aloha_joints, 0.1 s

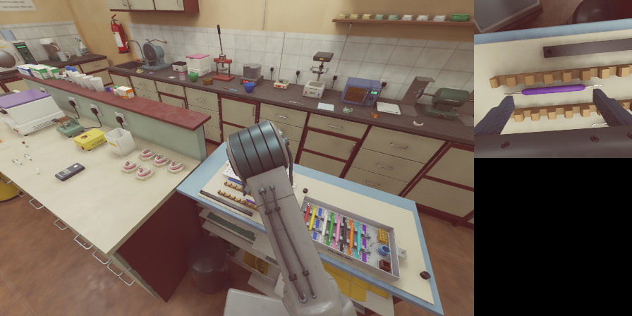R joints -44 42 -32 105 31 42 13, 533 170 55, 0 0 -100, 31 95 0, 110. Torso joints 554. Base. Camera 7 166 725, 75 14 -64, 18 -98 0
[-0.761, 0.724, -0.554, 1.841, 0.545, 0.731, 0.219, 1.00, 0.554, 0.000, 0.000, 0.000]

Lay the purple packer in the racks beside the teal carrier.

[-0.752, 0.737, -0.542, 1.840, 0.550, 0.718, 0.207, 1.00, 0.554, 0.000, 0.000, 0.000]
